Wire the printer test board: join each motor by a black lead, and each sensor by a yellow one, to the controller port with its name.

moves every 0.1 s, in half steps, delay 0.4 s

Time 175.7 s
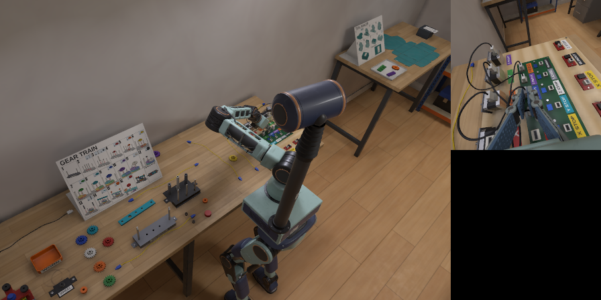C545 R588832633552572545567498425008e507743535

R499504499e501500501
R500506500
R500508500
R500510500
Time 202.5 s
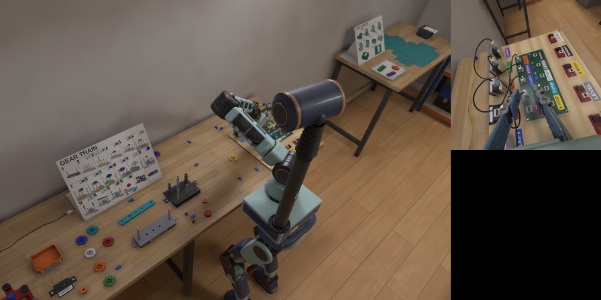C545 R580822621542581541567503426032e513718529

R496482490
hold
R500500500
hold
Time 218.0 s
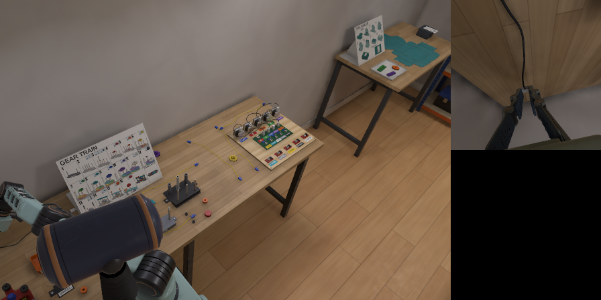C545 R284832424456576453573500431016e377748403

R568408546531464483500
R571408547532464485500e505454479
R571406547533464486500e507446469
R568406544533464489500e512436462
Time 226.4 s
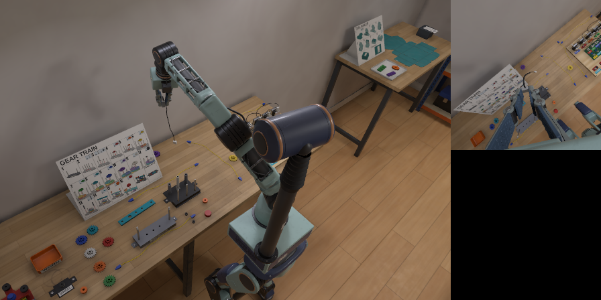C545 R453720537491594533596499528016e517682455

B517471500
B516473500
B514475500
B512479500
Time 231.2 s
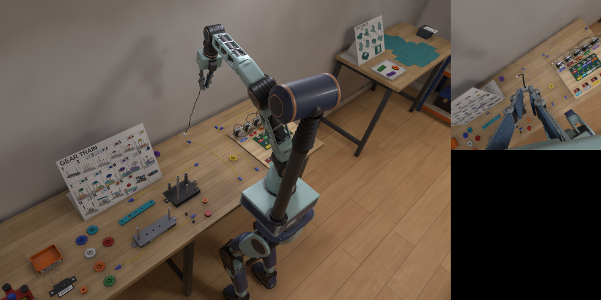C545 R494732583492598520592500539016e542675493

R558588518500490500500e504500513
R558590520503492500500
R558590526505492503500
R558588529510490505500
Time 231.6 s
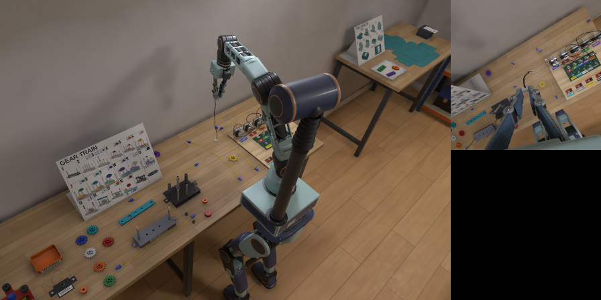C545 R510749588494599511589500545016e545674498

R562584533514490509500
R567582534519490512500
R569570535523492517500
R569562535524492518500
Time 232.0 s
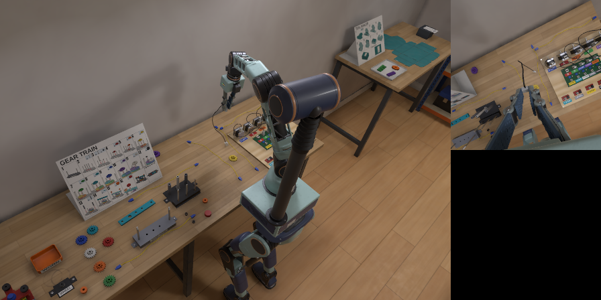C545 R522769592493599512586500551016e545674501

R566554535524492518500
R562550533523494517500
R559546530523494517500e528510558
R562550530522494518500
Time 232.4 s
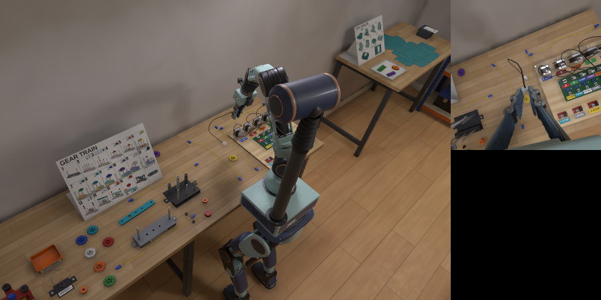C545 R537787599483596523582500558016e552673508

R566554535522494518500
R566558535522494518500
R560558532522496515500
R554554527518496511500
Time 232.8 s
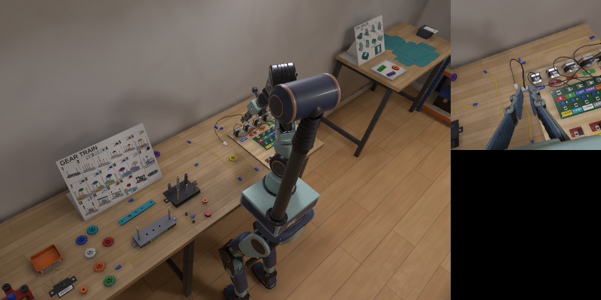C545 R551799605470588537579500562016e560673519

R547550523512496508500
R537546515508498506500
R528540510504500504500
R519534507503500503500
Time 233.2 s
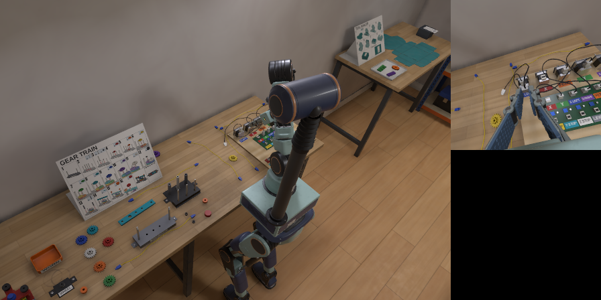C545 R566813612457576549576501565016e564687546

R514528506
R511522503
R508518503
R507512502
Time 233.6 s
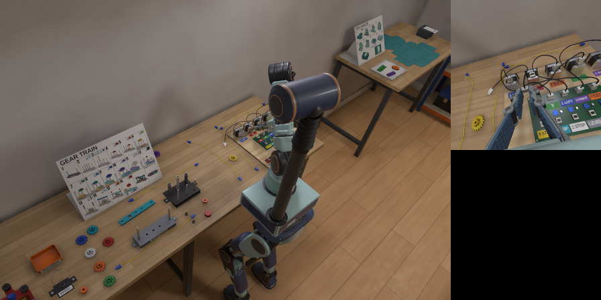C545 R573821614453571552575500567016e568695556

R504508502
hold
hold
hold
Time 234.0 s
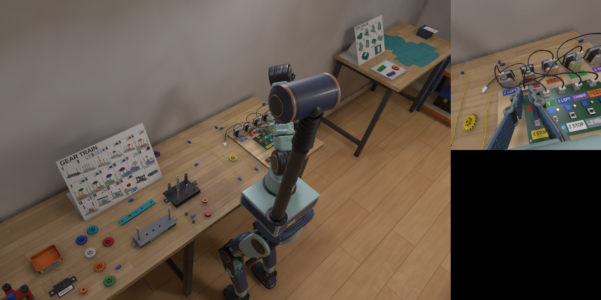C545 R576827615453571553574500567016e569700561

hold
hold
hold
hold
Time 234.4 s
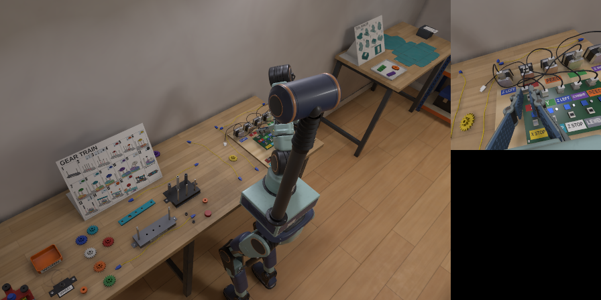C545 R577828616453571553574500567016e570701562

hold
hold
hold
R506510498498502494500
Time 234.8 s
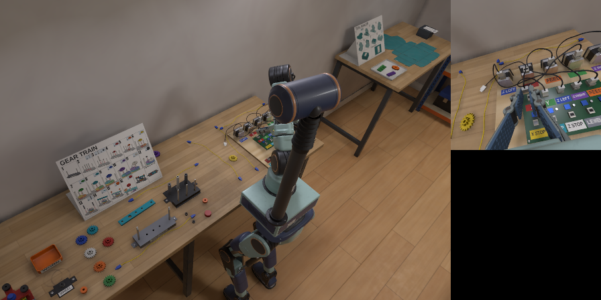C545 R577828616453571552574500567016e570701562

R511520498495502491500
R509520498496500493500
R503514500
R500512500
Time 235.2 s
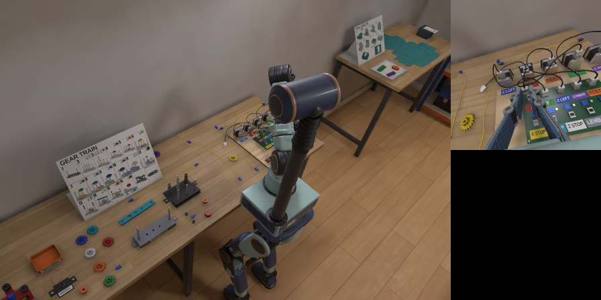C545 R577828616453571552575500567016e569701562

R500512500500502500500
R501512501
R500510500
R500508500
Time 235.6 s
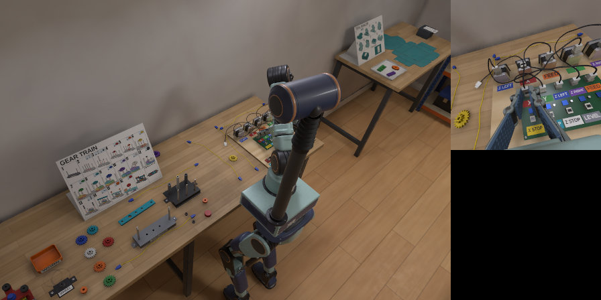C545 R578832615456574551575498567016e568703563

R500506500
R503508500
R503510500
R501512499
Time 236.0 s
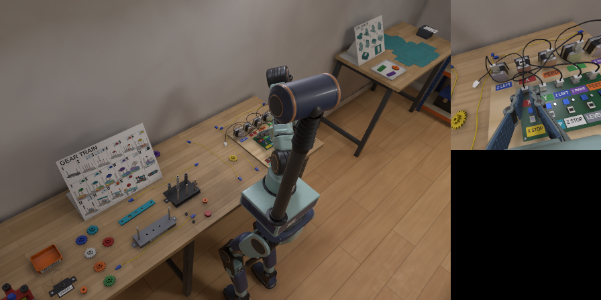C545 R578834615457574551575499566016e568705565

R500512500
hold
hold
R500508500
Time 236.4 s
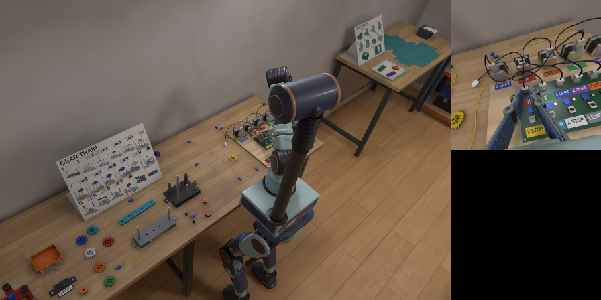C545 R578835615456574552575498566016e569707566

hold
hold
hold
hold
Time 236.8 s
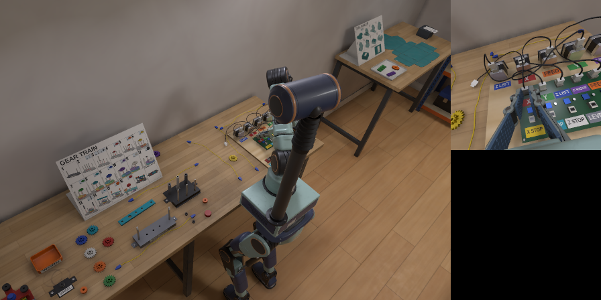C545 R578836615456574552575498566016e569707566

hold
hold
R501512499
R501518499
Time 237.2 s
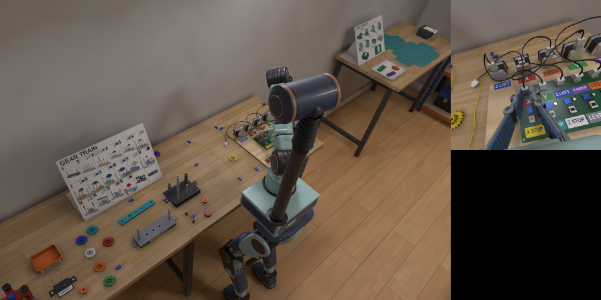C545 R578836615456574552575498566016e569707566

R501520499
R501522499
hold
hold
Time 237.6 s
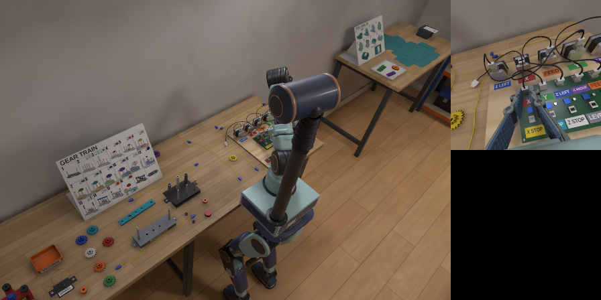C545 R578836615456573552575498566016e569707566

R501514499
R500506500
R500500500
R500496500
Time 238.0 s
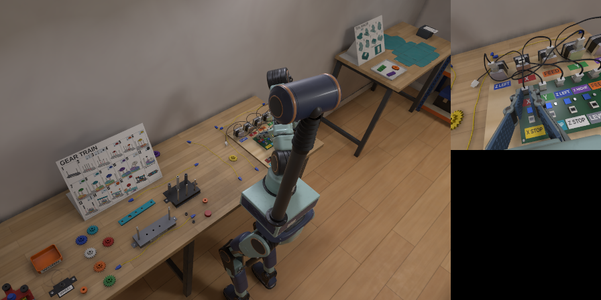C545 R578836615455572553575498566016e569708567

hold
R501496499
hold
hold
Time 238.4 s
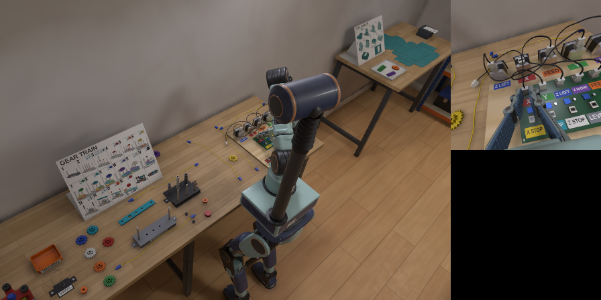C545 R578836615456574552575498566016e569707566

R501498499500500500510
R500500500
hold
R499502499
R503498495
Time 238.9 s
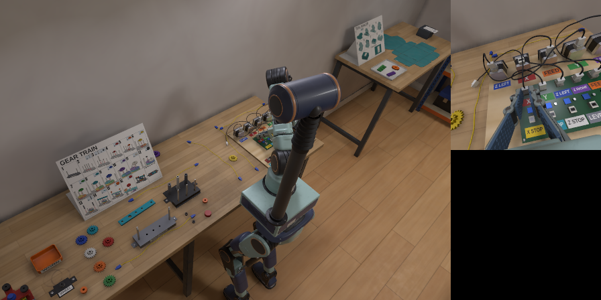C545 R578836615457574551575498566016e568707566

R511492488
R520486480
R526478472500500500506
R527464468
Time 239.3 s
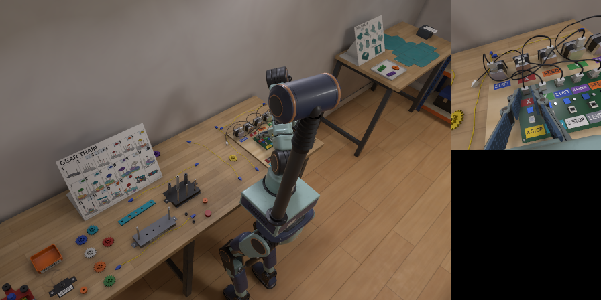C545 R578836615457574551575498566026e568707566

R529448466
R532432464
R530426465
R523440474
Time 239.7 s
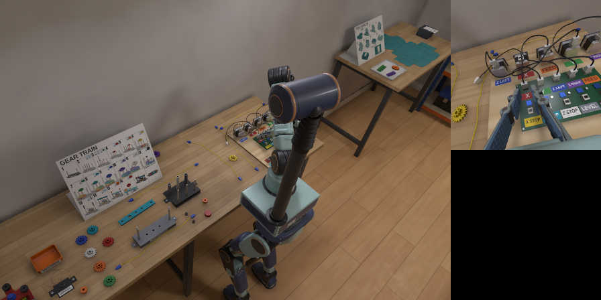C545 R582833611457575551575498566029e570704564

R515460484
R506482492
R501494499
hold
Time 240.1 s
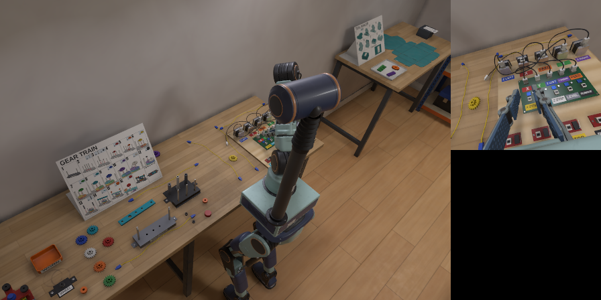C545 R588819603457574551576498566032e574692554

hold
R493492504
R480480507
R462462515
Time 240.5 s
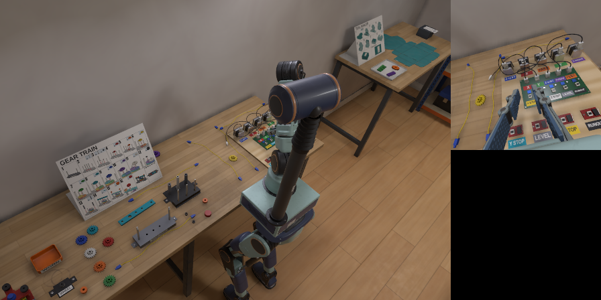C545 R590814601457574551575498566032e575688550

R446446521499500499500
R430428527
R420418531499500499500
R427422533493502493500
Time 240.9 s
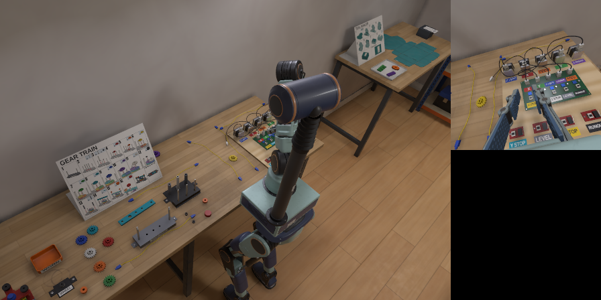C545 R588812602457574551575499566032e573686547

R443436535485504486500e477476432
R467456538474510480500e455496470
R486476539466516474500e432518507
R489488542458524471500e403542535
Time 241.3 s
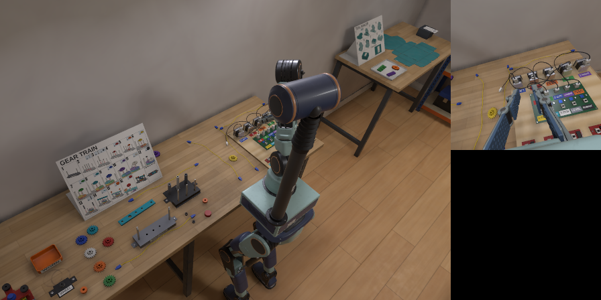C545 R572795609458576550576498565032e568674525

R482498537451532469500e383568558
R460504527451540472500e383584567
R437508516453546477500e400592565
R421514498456552483500
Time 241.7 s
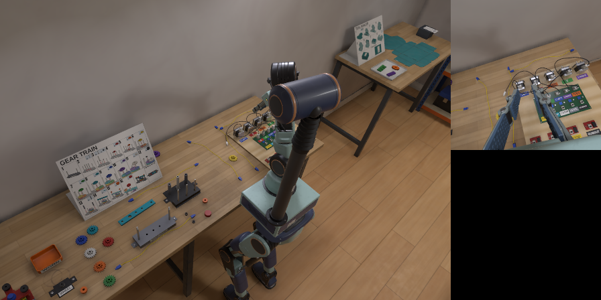C545 R566786618475590536581499559032e553677525

R417524488455556489500
R429542486455556495500
R447560491453556499500
R465576497453556504500
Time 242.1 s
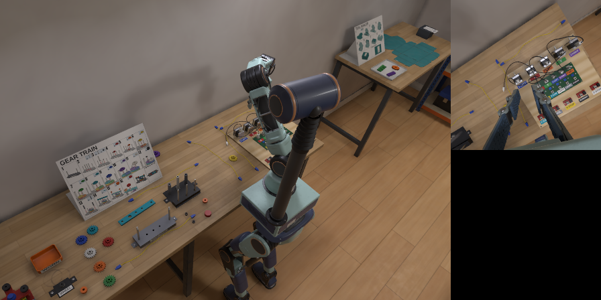C545 R558786623497600509593499537032e536691536

R476586500453556510500
R483588502458552516500
R486588502462548518500
R487582501472538517500e555584553
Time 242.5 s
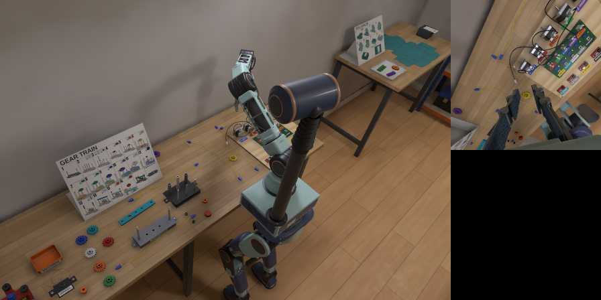C545 R542794622502597477600498497032e530711552

R490576498481528514500e535570533
R492562494490516509500e519546518
R495550494
R496534496500502503500
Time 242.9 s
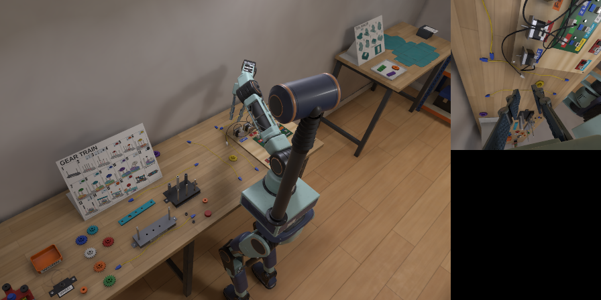C545 R537812622481585451592498461032e542733571

R497520497
R500510500
hold
hold
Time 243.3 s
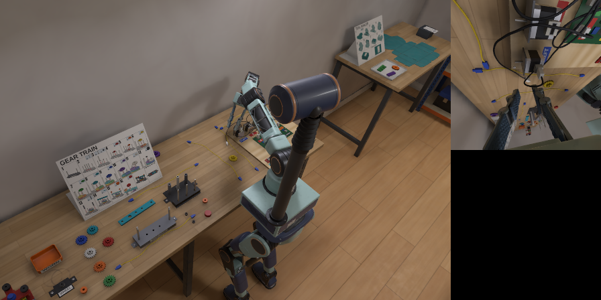C545 R535826621470579446587499450032e547744575

hold
hold
R496508496500490500500
R492516488500476500500
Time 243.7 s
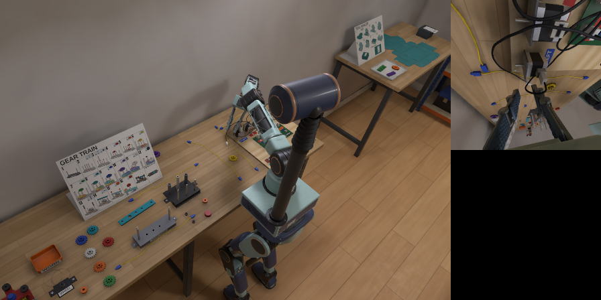C545 R535829620469578446586500450032e547746575

R484530479500456500500
R479540473499442501500
R478544472499446501500
R485542474500460500500
R493534480500478500500
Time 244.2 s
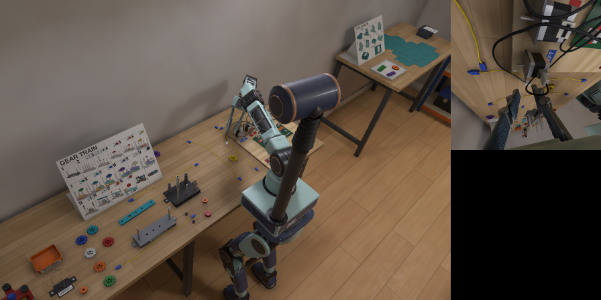C545 R534831619473578444590500457032e547748575

R495530486
R498520491
R499510496
hold
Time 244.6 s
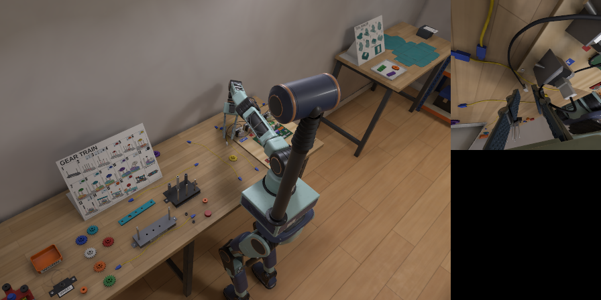C545 R530840614496578437600500493032e542759574

R499504499500500500468
hold
hold
hold
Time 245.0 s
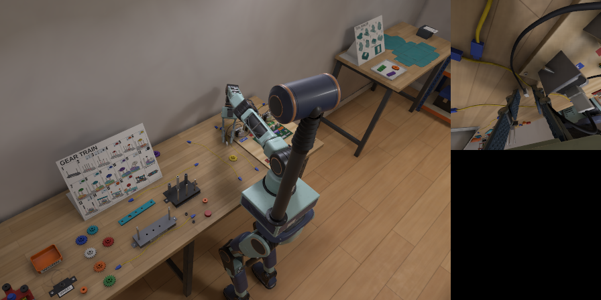C545 R529844611498578437600500497032e541760573

hold
hold
hold
hold
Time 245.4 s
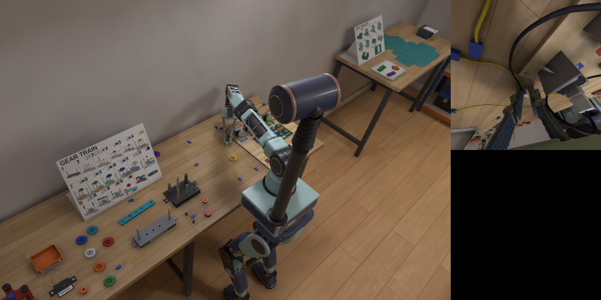C545 R529844611499578437600499497009e540760573

hold
hold
R501494501
R503486500
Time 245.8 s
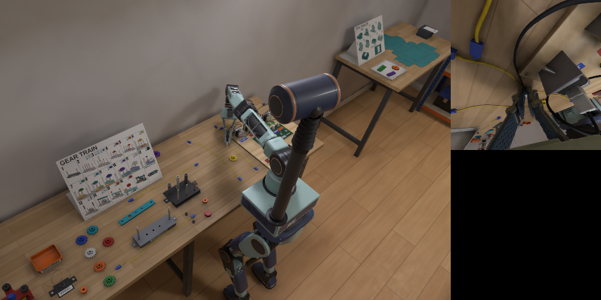C545 R529844611498578437600500497008e540760573

R507472499503502500500
R511460501504504499500e475454484
R520444504514510498500
R524436508523516498500
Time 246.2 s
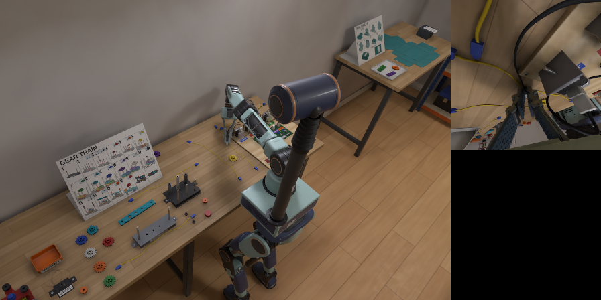C545 R529843611498578437600500497008e540759573

R522434513533522495500
R513442523543526491500
R494454538550530487500
R477462553553532482500e440440417
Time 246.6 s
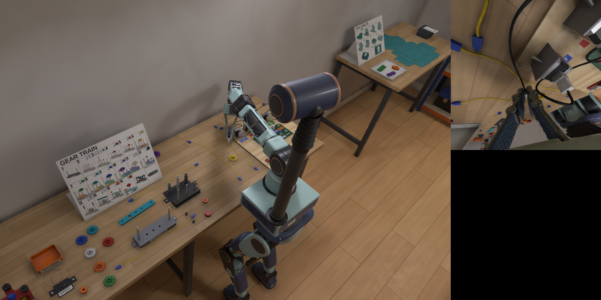C545 R532836612496581441600500493008e535749570

R465472563554532479500e435472418
R465476569554530476500e435492421
R486474563554528473500e435506421
R514472549553528472500e434518417
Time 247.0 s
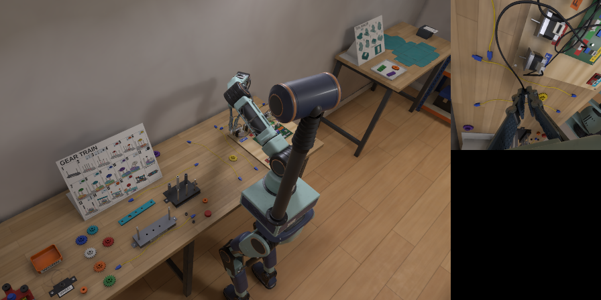C545 R534823617491595470596501473008e525725557

R547474528551528468500
R572476508550526463500
R588480491549526462500
R595484480545526460500e440596412
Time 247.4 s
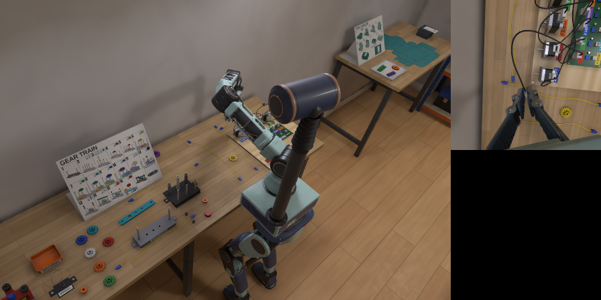C545 R529815632509599515587500450008e508723536

R586494479537522464500e453612432
R572506484529518469500
R554520492520514477500
R537530499511508485500
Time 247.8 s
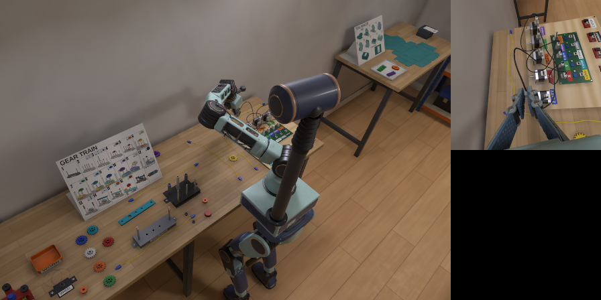C545 R545809633538582544575501434008e495735517

R522540504
R515544508
R509538508500500500500
R508532506
